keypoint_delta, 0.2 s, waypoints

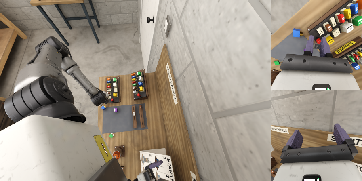R 117 514 -166, 83 -38 42, 38 -17 -91, 94. L -238 793 244, -8 95 30, 61 -19 77, 21. Base. Head 56 69. Camera 907, 0 93 36, 100 0 0

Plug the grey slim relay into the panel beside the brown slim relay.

R500500500 L504510500506487522498484551 B500500500 E499500
